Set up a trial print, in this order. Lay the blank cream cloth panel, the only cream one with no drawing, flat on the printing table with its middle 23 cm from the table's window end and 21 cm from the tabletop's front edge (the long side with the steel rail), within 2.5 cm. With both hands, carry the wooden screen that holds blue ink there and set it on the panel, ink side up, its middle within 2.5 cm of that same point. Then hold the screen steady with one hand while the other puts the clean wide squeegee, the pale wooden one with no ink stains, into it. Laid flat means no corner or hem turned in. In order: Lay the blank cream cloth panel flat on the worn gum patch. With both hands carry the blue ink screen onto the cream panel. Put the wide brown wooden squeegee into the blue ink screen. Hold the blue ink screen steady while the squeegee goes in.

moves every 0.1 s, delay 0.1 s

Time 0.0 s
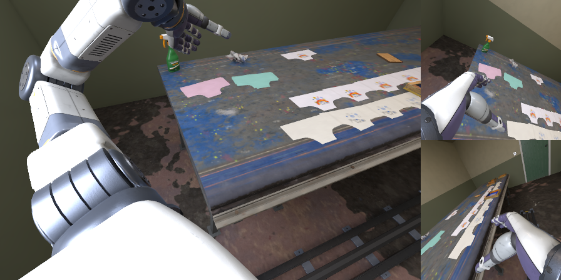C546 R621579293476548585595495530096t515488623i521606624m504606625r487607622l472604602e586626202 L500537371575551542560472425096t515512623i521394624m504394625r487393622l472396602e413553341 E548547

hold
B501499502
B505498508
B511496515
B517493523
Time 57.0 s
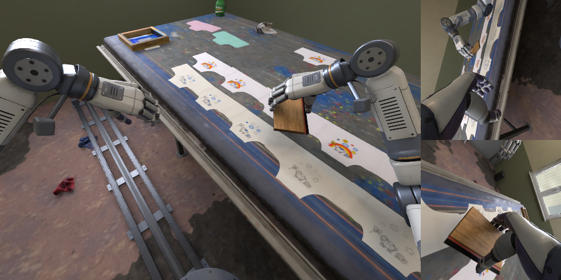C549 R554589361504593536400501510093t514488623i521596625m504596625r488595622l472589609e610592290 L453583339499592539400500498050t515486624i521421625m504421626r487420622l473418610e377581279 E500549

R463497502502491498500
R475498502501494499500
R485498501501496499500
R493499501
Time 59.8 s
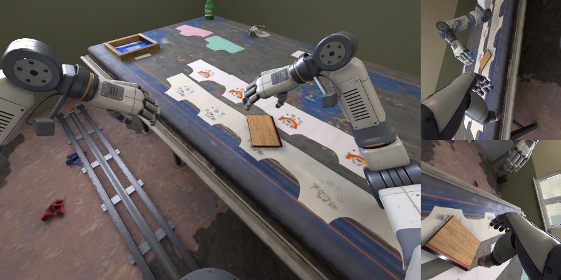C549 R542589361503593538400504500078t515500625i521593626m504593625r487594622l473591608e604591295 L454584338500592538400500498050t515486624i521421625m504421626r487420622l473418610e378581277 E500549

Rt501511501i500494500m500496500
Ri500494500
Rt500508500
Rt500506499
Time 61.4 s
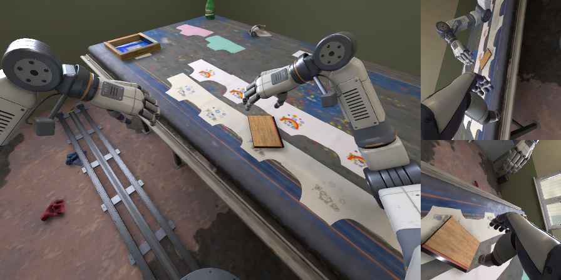C549 R542589362503593537400503500072t515504625i521591626m504590625r487591622l473589609e603591296 L453583339499592539400500498050t515486624i521421625m504421626r487420622l473418610e377581279 E500549

R505509502493500501500t500499500i500499500m500501500
R506512502490500502500t500498500i500500499m500502500r500502500l500502499
R507513502489500502500t500494500i500504500m500505500r500505500l500504498
R507514502489500502500t500490500i500509500m500510500r500510500l500508496
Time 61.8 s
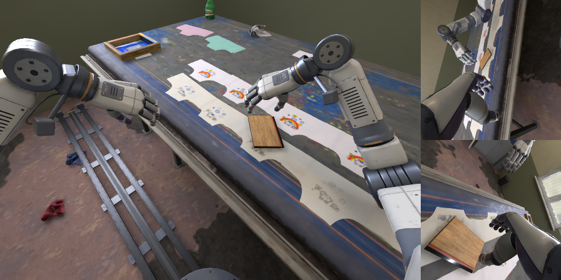C549 R544593362501596527400501499073t515503625i521591625m504591625r487591622l472593608e603591297 L453583339499592539400500498050t515486624i521421625m504421626r487420622l473418610e377581279 E500549

R507514502490500502500t500494500i500506500m500506500r500506500l500505498
R507513501490500502500t500489499i500510499m500511500r501508500l500508496
R507513502489500502500t500494499i500506499m500506500r500506500
R507513502490500501500t500490497i500509497m500510498r500511498l500507495
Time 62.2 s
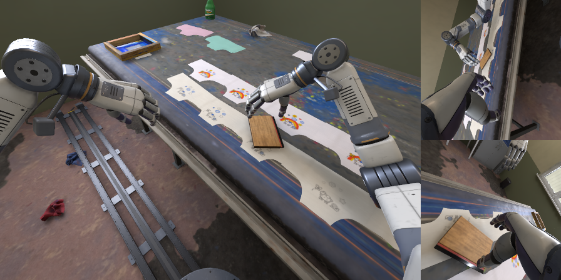C549 R547598362498599512400498499095t515492624i521603625m504602626r488601622l472601604e601592298 L453583339499592539400500498050t515486624i521421625m504421626r487420622l473418610e377581279 E500549

R506511502491501501500t500496499i500503499m500505499r500506499l500505497
R504508501493500501500t500494497i500507497m500506498r500506498l500504498
R503505501496500501500
Rl499504498
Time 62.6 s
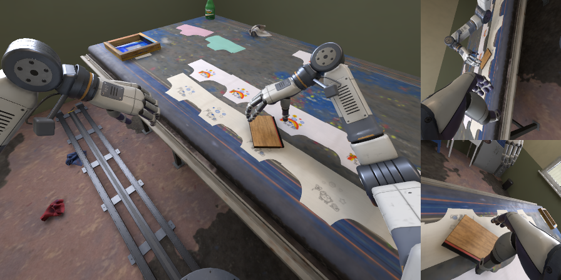C549 R549603362496600500400496500096t515483621i521607624m504610623r487610620l472605602e600591299 L453583339499592539400500498050t515486624i521421625m504421626r487420622l473418610e377581279 E500549

hold
hold
hold
R500501500
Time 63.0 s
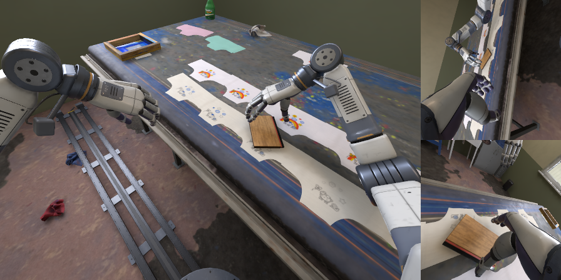C549 R549603362496600500400496500096t515484621i521606624m504611623r487611620l472607601e600592298 L453583339499592539400500498050t515486624i521421625m504421626r487420622l473418610e377581279 E500549

hold
R500502500i500503498m500499500
R500505500
R500511500t500501501r500499500l500501499
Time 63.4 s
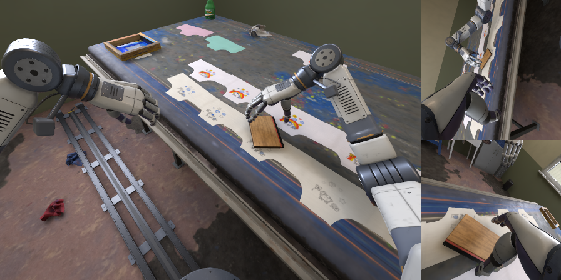C549 R549604362496600500400496500096t515483620i521606624m504610623r487611620l472607601e600592298 L453583339499592539400500498050t515486624i521421625m504421626r487420622l473418610e377581279 E500549

R500517500
R500519500t500502501i500503499m500499501r500499501l500500499
R500518500
R500514500l500501499
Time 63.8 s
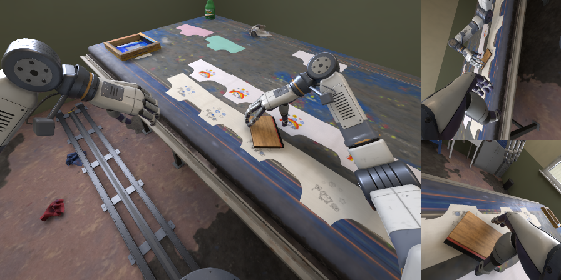C549 R549610362496600500400496500096t515485621i521606624m504610624r487610620l473604602e600595296 L453583339499592539400500498050t515486624i521421625m504421626r487420622l473418610e377581279 E500549

R500510500
R500505500l500501499
R500502500
Rt500506502i500493502m500493501r500492501l499495503
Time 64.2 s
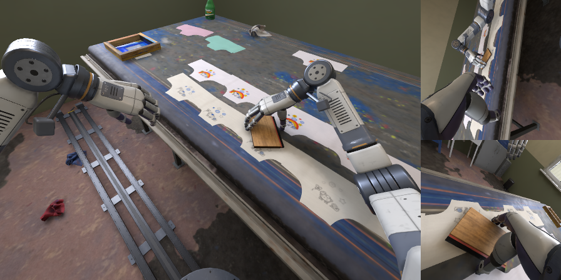C549 R549613362496600500400496500096t515485622i521608623m504609624r487610621l473602604e600596296 L453583339499592539400500498050t515486624i521421625m504421626r487420622l473418610e377581279 E500549

Rt500512503i500486502m500487501r500486501l499495503
Ri500488502r500488501l499495503
R500501500499500500500i500505498m500494500r500495500l500496502
Rt500498500m500494501l500498501
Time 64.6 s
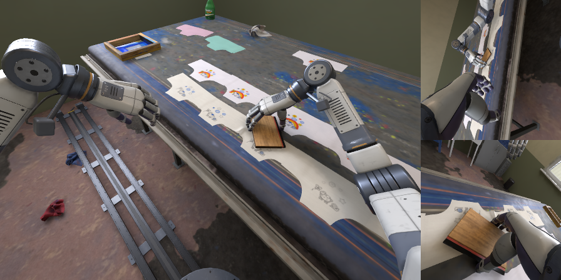C549 R549613362497600500400497500096t515488623i521599625m504599625r487598621l473595607e600596296 L453583339499592539400500498050t515486624i521421625m504421626r487420622l473418610e377581279 E500549

Ri500508499
Rt500511503i500491502m500498501
Rt500518503i500487503m500498500r500498500l500499500
Rt500522503i500486502m500497500
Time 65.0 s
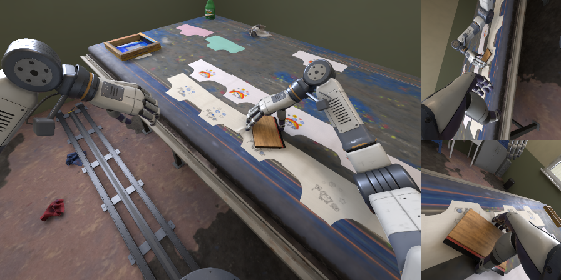C549 R549613362496600500400496500096t515488623i521601625m504598625r487598621l472595607e600596296 L453583339499592539400500498050t515486624i521421625m504421626r487420622l473418610e377581279 E500549

Rt500520503
Ri500492501r500497501
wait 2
R500500500
R500497500r500498500
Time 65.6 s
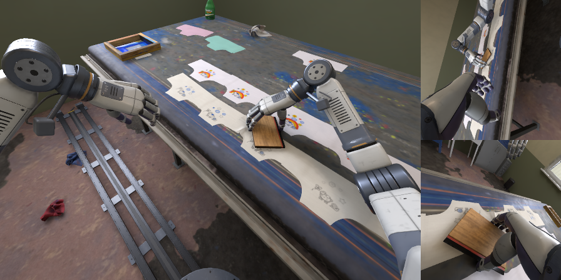C549 R549613362497600500400497500094t515490623i521599625m504599625r487599622l473593607e600596296 L453583339499592539400500498050t515486624i521421625m504421626r487420622l473418610e377581279 E500549

R500492500
R500486500
R500480500
R500475500
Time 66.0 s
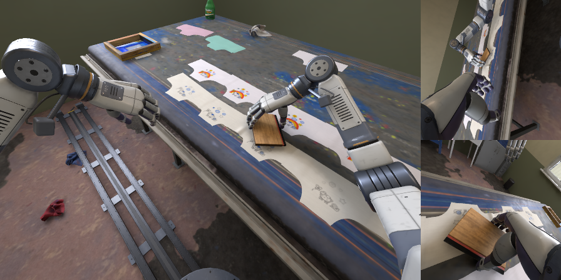C549 R549608362496600500400496500094t515491623i521599625m504599625r487599621l473593607e600594297 L453583339499592539400500498050t515486624i521421625m504421626r487420622l473418610e377581279 E500549

R498472500502500500500
R496470500504500499500
R489471499511500497500
R483473499518500495500
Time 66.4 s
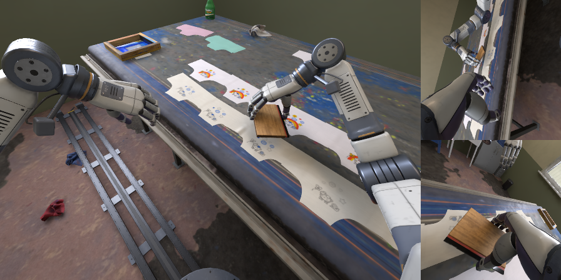C549 R547597363498600507400498500094t515491623i521599625m504599625r487599621l473593607e600590299 L453583339499592539400500498050t515486624i521421625m504421626r487420622l473418610e377581279 E500549

R481478499520499495500
R485483499517499496500
R490489500511500497500
R494493500507500498500
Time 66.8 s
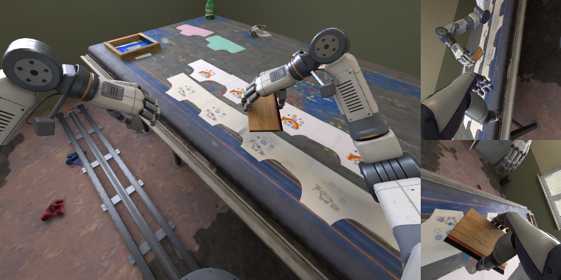C549 R541589363504595530400505500094t515491623i521599625m504599625r487599621l473594607e601589299 L453583339499592539400500498050t515486624i521421625m504421626r487420622l473418610e377581279 E500549

hold
R499499500
hold
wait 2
B502502499
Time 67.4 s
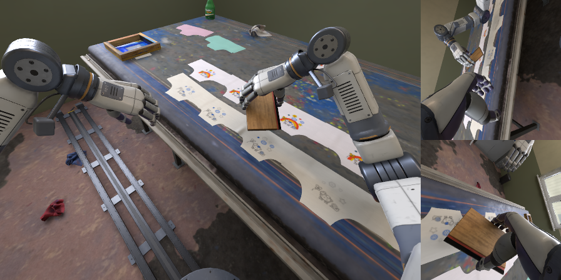C549 R541589363505594533400505500094t515491623i521599625m504599625r487599621l473594607e601589299 L453583339499592539400500498050t515486624i521421625m504421626r487420622l473418610e377581279 E500549

B505505497
B508507495
B511510494
B514513492
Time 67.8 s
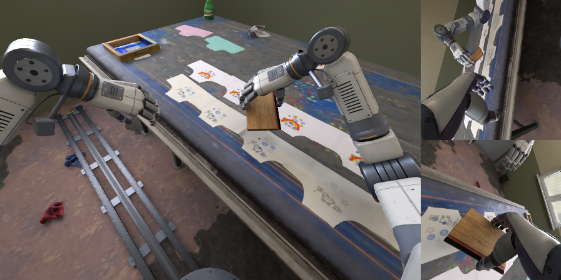C549 R540589363505594533400505500094t515491623i521599625m504599625r487599621l473594607e601589299 L453583339499592539400500498050t515486624i521421625m504421626r487420622l473418610e377581278 E500549

B516515491
B518518489
B521520488
B524523486
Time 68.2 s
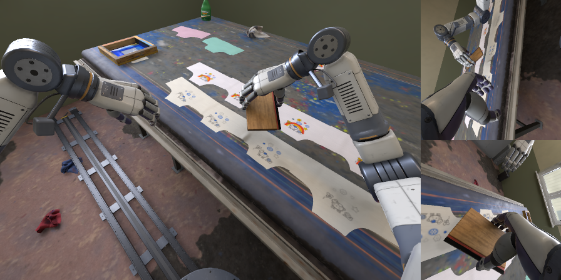C548 R540588363505594533400505500094t515491623i521599625m504599625r487599621l473594607e601589299 L453583339499592539400500498050t515486624i521421625m504421626r487420622l473418610e378581277 E500549

B525525485
B527528484
B529531483
B531534482
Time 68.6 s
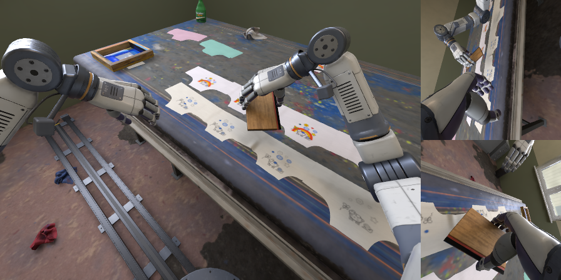C548 R540588363505594533400505500094t515491623i521599625m504599625r487599621l473594607e601589300 L453583339499592539400500498050t515486624i521421625m504421626r487420622l473418610e377581279 E500549

B533536480
B534539479
B536543478
B537544477
